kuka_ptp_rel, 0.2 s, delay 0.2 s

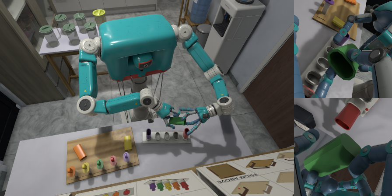R joints 65 25 -60 103 48 -58 -60, 473 83 971, 38 64 -67, -85 53 2, 56, tips 0 -50 123, 19 0 91, 0 19 123, -19 0 91. L joints 46 36 -24 80 -72 79 -77, 509 118 993, -8 -90 -43, -28 -39 88, 21, tips 0 16 122, 77 0 121, 0 -18 123, -82 0 119. Torso joints 452. Base. Camera 810 -175 1732, -55 16 -82, 28 96 0

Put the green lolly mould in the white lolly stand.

R: PTP_REL {A1 0.02, A2 1.14, A3 0.46, A4 1.81, A5 0.41, A6 -0.77, A7 0.49}
R: GRIP(56.3)
L: PTP_REL {A1 0.61, A2 0.51, A3 -0.12, A4 -0.27, A5 0.01, A6 0.53, A7 0.31}
L: GRIP(6.4)
L: SET_ring({ring_x 3.1, ring_y 0.0, ring_z 1.8})
